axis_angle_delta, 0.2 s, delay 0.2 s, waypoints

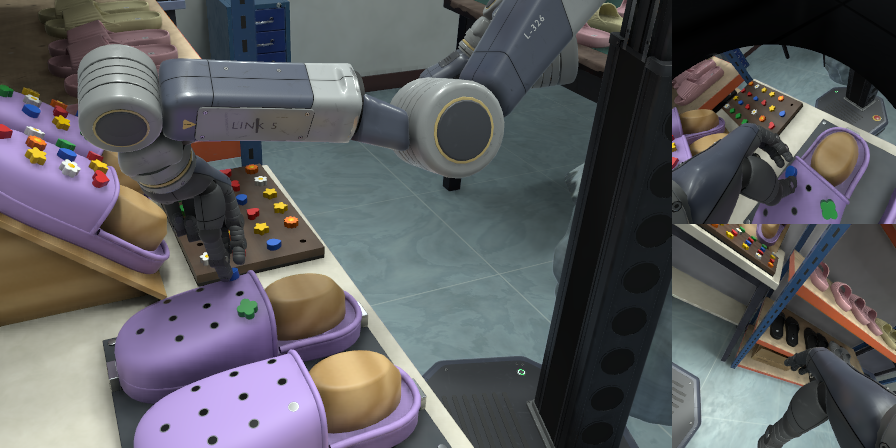R 139 -287 12, 0 0 -100, 100 0 0, 96, tips 15 -12 123, 21 106 124, 4 106 125, -13 107 122, -28 104 102. L 511 301 104, -20 18 -96, 13 98 16, 19, tips 15 -30 124, 24 -64 125, 6 -64 125, -10 -40 64, -21 -40 58. Base. Camera 456 934 523, -8 -86 -51, -100 9 1

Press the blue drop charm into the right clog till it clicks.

right position: -0.1 0.0 -0.1; rotation: 0.10 0.94 0.33 0.3
left position: -0.2 -2.0 0.5; rotation: -0.86 0.10 0.51 3.0; gripper: 2.9; thumb: 0.0 0.5 0.0; index: 0.0 -0.5 0.0; middle: 0.0 -0.5 0.0; ring: 0.0 0.0 0.1; little: 0.0 0.0 0.0
base: 0.0 0.0 0.0
